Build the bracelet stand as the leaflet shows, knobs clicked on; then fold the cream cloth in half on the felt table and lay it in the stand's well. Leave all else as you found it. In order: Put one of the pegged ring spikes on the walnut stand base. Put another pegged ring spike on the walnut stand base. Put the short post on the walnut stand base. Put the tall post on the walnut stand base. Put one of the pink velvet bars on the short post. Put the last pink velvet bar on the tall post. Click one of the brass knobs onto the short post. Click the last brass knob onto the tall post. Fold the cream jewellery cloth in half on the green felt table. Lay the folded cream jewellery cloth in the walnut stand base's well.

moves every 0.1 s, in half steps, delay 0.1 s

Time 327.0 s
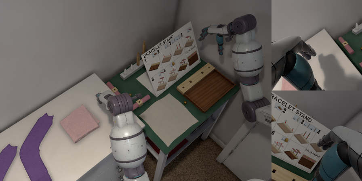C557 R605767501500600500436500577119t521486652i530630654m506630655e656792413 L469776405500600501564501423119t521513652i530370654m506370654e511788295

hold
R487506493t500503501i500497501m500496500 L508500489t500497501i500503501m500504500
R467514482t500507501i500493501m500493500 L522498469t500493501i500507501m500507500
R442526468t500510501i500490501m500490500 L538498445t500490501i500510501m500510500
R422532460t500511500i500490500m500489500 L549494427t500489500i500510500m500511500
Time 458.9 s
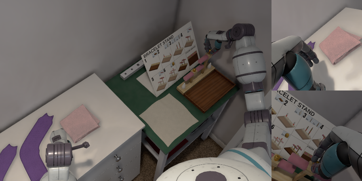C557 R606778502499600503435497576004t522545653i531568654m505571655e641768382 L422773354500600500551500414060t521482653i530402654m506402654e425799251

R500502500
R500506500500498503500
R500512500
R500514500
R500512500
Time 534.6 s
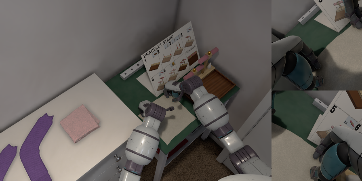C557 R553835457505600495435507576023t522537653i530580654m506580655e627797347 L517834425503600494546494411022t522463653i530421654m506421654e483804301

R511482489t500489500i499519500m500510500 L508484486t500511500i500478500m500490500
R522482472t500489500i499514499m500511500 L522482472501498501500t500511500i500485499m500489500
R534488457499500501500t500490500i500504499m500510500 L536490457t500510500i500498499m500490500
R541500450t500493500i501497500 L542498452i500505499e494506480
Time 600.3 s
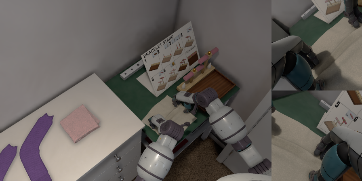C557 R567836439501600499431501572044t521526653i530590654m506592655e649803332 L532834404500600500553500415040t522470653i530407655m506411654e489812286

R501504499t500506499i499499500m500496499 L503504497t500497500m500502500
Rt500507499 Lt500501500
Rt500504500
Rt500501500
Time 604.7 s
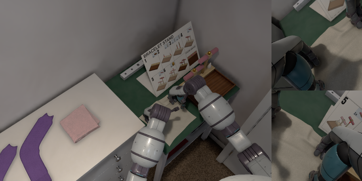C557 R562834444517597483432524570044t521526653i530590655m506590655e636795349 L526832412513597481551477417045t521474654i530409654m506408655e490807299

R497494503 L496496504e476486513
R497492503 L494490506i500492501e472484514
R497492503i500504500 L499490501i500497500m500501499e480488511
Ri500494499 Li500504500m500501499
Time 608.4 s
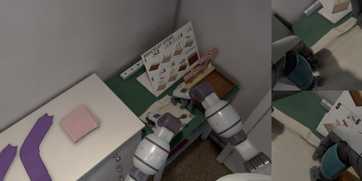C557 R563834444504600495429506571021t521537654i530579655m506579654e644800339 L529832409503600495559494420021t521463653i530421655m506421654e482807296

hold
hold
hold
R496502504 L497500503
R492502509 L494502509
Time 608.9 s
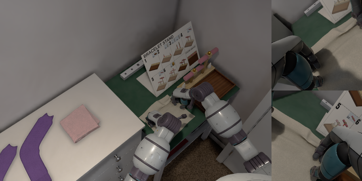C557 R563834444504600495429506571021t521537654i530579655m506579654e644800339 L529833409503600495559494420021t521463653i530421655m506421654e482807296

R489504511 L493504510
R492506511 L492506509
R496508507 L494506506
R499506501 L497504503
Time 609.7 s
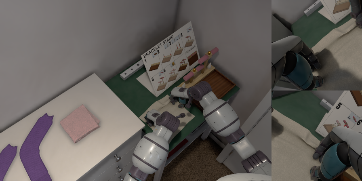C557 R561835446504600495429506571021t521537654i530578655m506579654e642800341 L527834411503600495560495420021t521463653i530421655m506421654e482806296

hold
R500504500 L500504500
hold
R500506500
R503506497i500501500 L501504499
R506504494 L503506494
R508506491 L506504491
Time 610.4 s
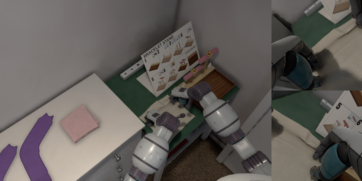C557 R561835446504600496429506571022t521537654i530580655m506579654e642800340 L527834411503600496560495420021t521463653i530421655m506421654e482806296

R508506491 L508504489
R508504491 L508506489
R510504490i500497500 L508504491
R510504493 L508504491
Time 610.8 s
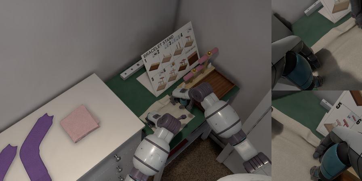C557 R563835444504600496429506571022t521537654i530581655m506579654e643800339 L528834409503600496560495420022t521463653i530420655m506421654e482807295

R510504493i500496499 L508504491i501503499
R508504494 L507504493
Ri500496499
R501502499 Li500501500
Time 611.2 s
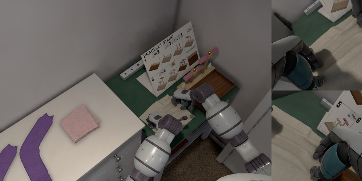C557 R564836443504600496429506571021t521537654i530578654m506579654e645801338 L530834407503600496560495420021t521463653i531422654m506421654e483808294

Lt500496499i499502500m500501500
L501502499t501493498i499504499m500502499
Rt500498500i500501500m500501500 L501502499500500500500
R500496500501500501500t500495500i500506500m500505500 L501496499501500501500t500499500i500500499m500499500
R500490500504500504500t500494499i500509500m500506500 L500490500506500503500t499507501i500494501m500495501
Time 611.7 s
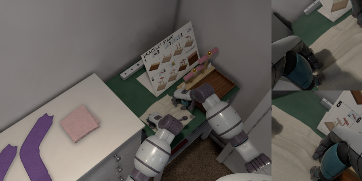C557 R564836443504600495429506571021t521537654i530577654m506579654e645801338 L530834407503600496560495420013t522457651i530425653m506423653e483808294

R499484501509500508500 L500484503511500508500t499512502i500490501m500492501
R497482503514500514500t500497500i500503500 L497484503516500513500i500492501
R494486506520500520500 L497488506523500517500
R493492507526500522500 L494494506527500518500
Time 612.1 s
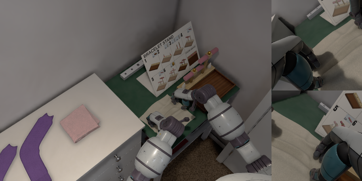C557 R564833443498600501429498571033t521531653i530586654m506585654e647802335 L530831408498600503560503420030t521467653i530416654m506416654e482808293

R493502507521500521500 L497502506523500517500
R494508506516500515500 L497506506516500513500
R499510504 L499510504510500507500
R499514501 L499514501
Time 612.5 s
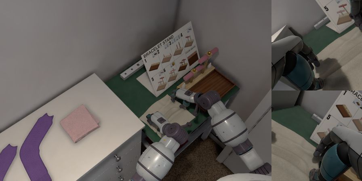C557 R562832445485598515431479569034t521531653i530585654m506585654e649805328 L528830410487598518558522422033t521469653i530415654m506415654e480808290

Le493498499
hold
hold
hold
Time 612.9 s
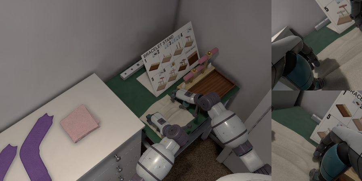C557 R562833446484597516431477569034t521531653i530585654m506585654e649806327 L528832410485597520558525422033t521469653i530415654m506415654e479808290

hold
hold
R500492497 L500492497
R504484493501498501500 L503484494
R513482484 L510482487
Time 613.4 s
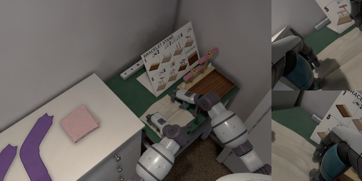C557 R561832445484597516431477569034t521531653i530585654m506585654e649806327 L528831410485597519558524422033t521469653i530415654m506415654e479808290

R524490473 L518488479
R528496466 L522496474
R528500466 L524498476
R525506472 L521506479
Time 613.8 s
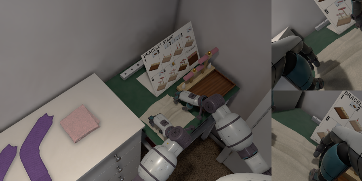C557 R566830440483597517431476568034t521531653i530585654m506585654e654806323 L531829406486597520558524422033t521469653i530415654m506415654e481809289

R520514477 L518514481
R513518484500500500500 L511516486e501502493
R506516491 L506516491
R503510497
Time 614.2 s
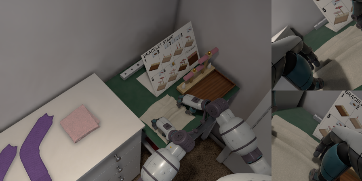C557 R570833436483597517431476568034t521531653i530585654m506585654e659807318 L535831402485597520558524422033t521469653i530415654m506415654e482810287

L500506500
hold
hold
hold
R500504500 L500504500
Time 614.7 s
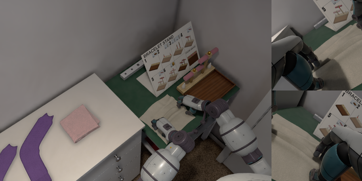C557 R570834436483597517431476568034t521531653i530585654m506585654e659807317 L535832402485597519558524422033t521469653i530415654m506415654e482810286

R499510501 L500510500
R499514501 L500514500
R497514500 L499514501
R499512501 L499512501t501502500
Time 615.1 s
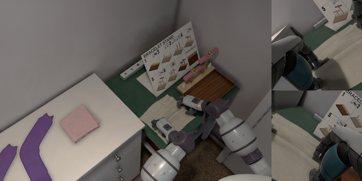C557 R570834436483597517431476568034t521531653i530585654m506585654e659807317 L535832402486597519558524422032t521467653i530415654m506415654e482810286

L499508504
R500510500 L500508503t501504501
R503510497 L501508499
R507510493 L507508493t501504501
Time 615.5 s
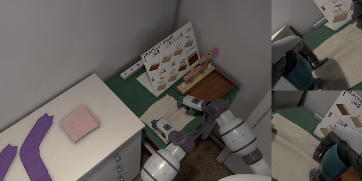C557 R570834435484597516431477568032t520533653i530585654m506585654e659807317 L535833402486597519558524422031t521466652i530415654m506415654e482810286

R508508489t502497501 L511508489t501506501
R511508486t502495501 L514508486
R513508484t502492502 L515508484t500510502
R515510484t502490502 L515510484t500511502
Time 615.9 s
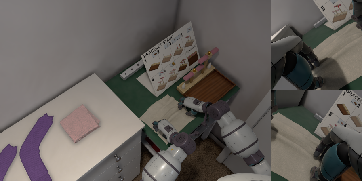C557 R572835433483597517431476568028t522537652i530585654m506585654e661807315 L537833400486597519558524422029t522464652i530415654m506415654e484811284

R515510484t501489502 L514510483t500512502
R514512486t501487502 L513512484t500513502
R511512489t500486502 L513512487t500514502
R508512491t500484502 L508512491t500516503
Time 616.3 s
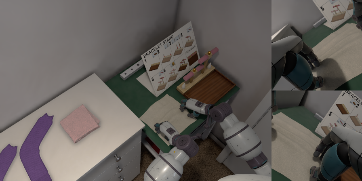C557 R574835430483597517431476568027t523538652i530585654m506585654e663807312 L539833397486597520558524423028t522463652i530415654m506415654e485812283

Rt499483502 L506512494t499517503
Rt499482503 Lt499519503
Rt499482503 Lt499519503
Rt499481503 Lt499520503
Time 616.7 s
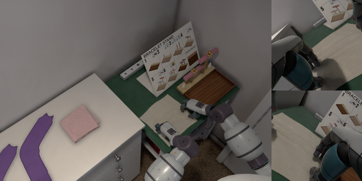C557 R575834430483597517431476568029t522535652i530585654m506585654e664807311 L540833397486597520558524423029t522464652i530415654m506415654e485812283

R504512499t499481502 L501512499t499521502
R504506499t499480502 L501506499t499521502
R504498499t498480502 L503496497t499521502
R504490501 L503488497t498519502
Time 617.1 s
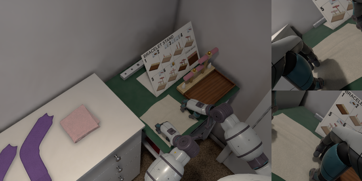C557 R575834429483597516431476568035t522530653i530585654m506585654e664807312 L540832397486597519558524422035t522470653i530415654m506415654e485812283

R503484500 L500484500
R501486501t499494500 L499486501t499505500
R500492500t500509499 Lt500490499
Rt501514499 Lt501485498
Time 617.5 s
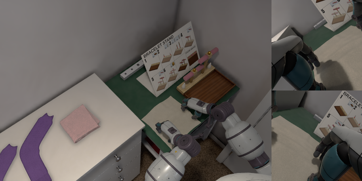C557 R575831430483597517431476568049t520515655i530585654m506585654e665806312 L540829396486597520558524422050t520486655i530415654m506415654e486812284

Rt501513499 Lt501486498
Rt501508499
hold
Lt500498500
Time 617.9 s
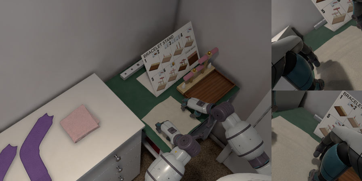C557 R575831430483597517431476568034t522530653i530585654m506585654e665806312 L540829396485597519558524422035t522470653i530415654m506415654e485812284

R501506499 L501504499
hold
hold
L500502500
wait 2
R496502504497502497500t500502500i500498500m500497500 L494502506496502499500t500497500i500503500m500503500
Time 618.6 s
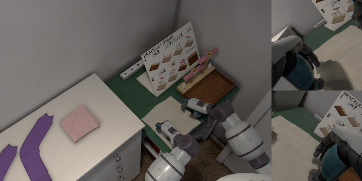C557 R575831429483597517431476568034t522531653i530585654m506585654e665806312 L540830396485597519558524422034t522469653i530415654m506415654e486812284

R490502510494502494500t500504500i500497500m500496500 L490502513494502497500t500496500i500504500m500505500
R486500517493502493500i500497500m500496500 L485502521491502494500t500496500i500504500e490492516
R485502521491502492500t500504500i500497500m500496500 L482504524490502493500t500496500i500504500m500504500e489490517
R483502523490504490500t499504500i500497500 L479502527489504492500t500496500i500503500m500503500e487490518
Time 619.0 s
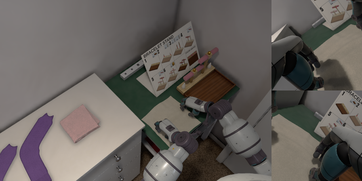C557 R574832432487598513431481570027t522534653i530582654m506581654e663806315 L538830399488598515558519421026t522465653i530419654m506419654e485811285

R482502521489504489500i500497500 L479504527489504492500m500501500
R486506517490504490500t500502500i500499500 L482508521489502492500t499500500m500501500
R490510516493502493500t501507498i500496499m500497499 L486512517490502493500t500499500i500501500
R494512509494502494500t500501500i500499500m500500501 L490514510494500494500t500494498i500504499m500503499
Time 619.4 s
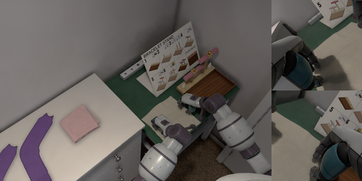C557 R571833436494600506432492573020t521539653i530579654m506578654e656804325 L534831404494600507557509418021t522463653i530421654m506422654e483809290

R496512504496500496500t500503499i500499500m500499500 L494512506497500497500t500499500i500501500m500501500
R497506503t499497501i500502501m500501501 L499506501499500499500i500499500m500499500
Rt500498501i500500501 Lm500499501
hold
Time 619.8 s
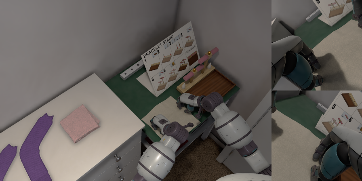C557 R570834436496600504432494573018t521540653i530579654m506578655e655804326 L533833405496600505557507418018t521461653i530422654m506422654e483809290

Ri500499500 Lt500501500
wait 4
R500500500 L499500501
R500498500
hold
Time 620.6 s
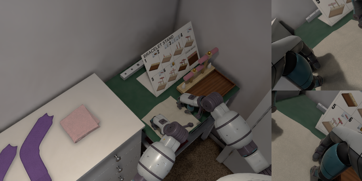C557 R570834436496600504432494573020t521538653i530578655m506578655e655804326 L533833405496600505557507418020t521462653i530422654m506422655e483809290

hold
hold
R501506499501500501500 L501504499501500501500
R501514499504500504500 L503510497506500503500
R503518497504500504500 L504516496506500503500
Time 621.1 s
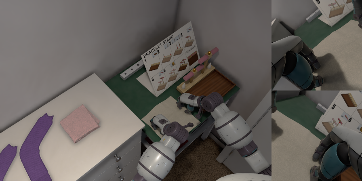C557 R570835436496600505432493573020t521538653i530578655m506578655e655804326 L533833405495600506557508418020t521462653i530422654m506422655e483809290

R501516499 L501514496
hold
R499512501t500498500 Lt500503501
Lt500504502
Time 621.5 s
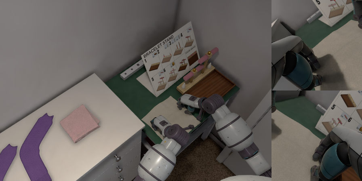C557 R570835436494600507432491573018t521540653i530578655m506578655e655805324 L534834404495600508557510418017t522459652i530422654m506422655e483810288

R499510504 L499510504t500505502
Rt501497501
R496508507 L496508507t500506501
R493508510 L494508509
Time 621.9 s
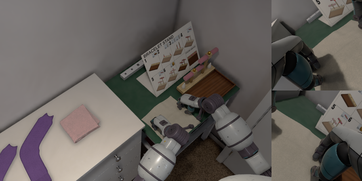C557 R570835436494600506432492573019t521539653i530578655m506578655e655805324 L534834404495600508557509418018t521460653i530422654m506422655e483810288

R492508511t501497501 L492508511t500506501
R493510510 L492508509t500504501
R493510510t500501500 L490508510
R492508511t500503500 L490510510
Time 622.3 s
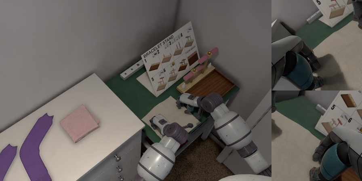C557 R569835437495600506432492573025t522532654i530578655m506578655e654804326 L533833406495600508557509418024t522466654i530422654m506422655e483809289

R492508511t500505499 L492510511t499499500
R493510510t500507499 L492510509t499496500
Rt500507499 Lt499494499
Rt500507499 Lt500492499
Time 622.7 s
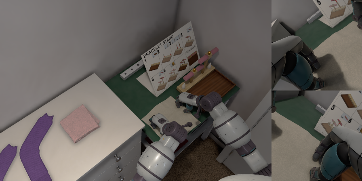C557 R568835439494600506432492573023t521534654i530578655m506578655e653804327 L532833407495600508557509418028t521470655i530422654m506422655e483809290

R497508503 Lt499490498
Rt500505499 Lt499489498
Rt501504499 Lt499488498
L494510506t500489498
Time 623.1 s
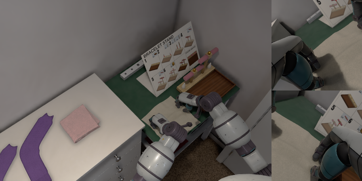C557 R568835439494600506432491573019t521539653i530578655m506578655e653804327 L532833407495600508557509418022t521464654i530422654m506422655e483809290

Lt500491498
hold
Rt501501500 Lt501496499
Lt501498499
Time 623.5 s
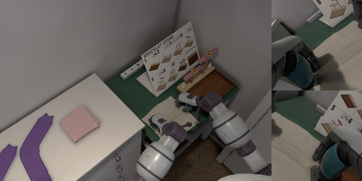C557 R568835439494600507432491573018t522540653i530578655m506578655e653804327 L531834407495600508557510418015t521457652i530422654m506422655e483809290

Rt501500500 Lt501500500
R497508503 L497506503t501501500
R494508506t500499500 L496506504t501502500
R494508506 L494508506t501503501
R493510507 L494508506t501503501
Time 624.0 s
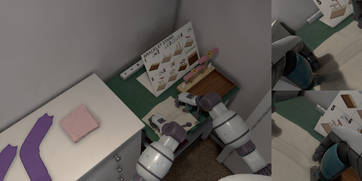C557 R567835440494600506432491573020t521538653i530578655m506578655e652804328 L531834408495600508557510418017t521459652i530422654m506422655e482809290

R494510509t500501500 L493508507
R494510509 Lt501502501
L494510506t501502501
R496510504
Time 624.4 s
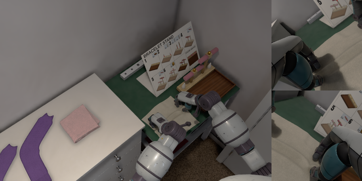C557 R567835440494600506432492573022t522536654i530578655m506578655e651804328 L531834408495600508557510418019t522461653i530422654m506422655e482809290

Rt500504499
Lt500501500
Rt500505499
hold
R496508504 L497508503
R494508506
R493508507 L496506504
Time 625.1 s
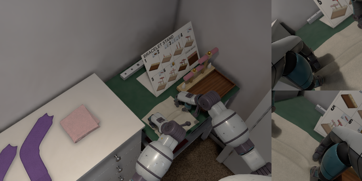C557 R566835441494600506432492573021t522537653i530578655m506578655e651804329 L530834408495600508557509418020t522462653i530422654m506422655e482809290

R493506507t500504500
R494506506 L496504504
R494506506
R494508506 L496506504t499499500
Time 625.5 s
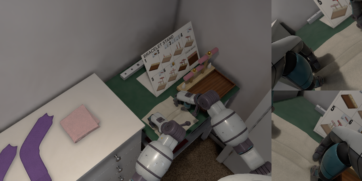C557 R565835442494600506432491573018t522539653i530578655m506578655e650804330 L530833409495600508557509418022t522464653i530422654m506422655e482809290

R493508507t499501499
Lt499498500
Rt499501499 L497506503t499497500
hold
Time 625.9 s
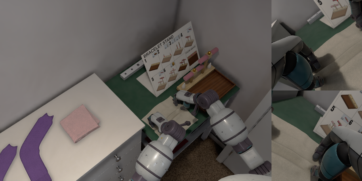C557 R565835442494600506432491573019t521539653i530578655m506578655e649804330 L530833409495600508557510418022t522464654i530422654m506422655e482809290

Rt500501500 Lt499496499
Lt499496499
Lt499496499
hold
Rt500502500i500498500m500497500 Lt500496500i500501501m500503500
R500508500499500499500t500501500m500499500 L497506503499500501500i500504501
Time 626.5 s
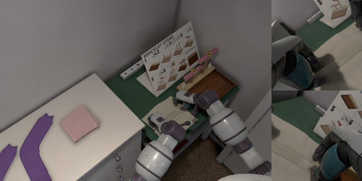C557 R565835443494600506432491573019t521538653i530578655m506578655e649804330 L530833409495600508557510418020t521463653i530422654m506422655e482809290

R501508499497500497500t501507499i500495499m500497499 L497506503496500499500t501494499i500502500m500502499
R501508499497500497500t501513497i500492498m500496498 L496508504t501488497i500507498m500505499
R501508499497500497500t502515496i500491497m500495498 L496508504494500497500t500498500i500501500m500501500
R500508500496500496500i500493498m500496499 L497506503494500497500t500501500
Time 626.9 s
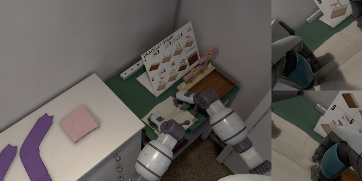C557 R565836442496600505432494573010t521543652i530573654m506575654e649803331 L530834409496600506557508418012t522458653i530425654m506426654e482809291

R499506501t500492503i500505502m500502502 L499506501m500498500
R499504501497500497500t499488503i500507502 L500506500499500499500t499504501
Rt499487503i500507502m500503501
Rt499488503i500502501 Lt499504501
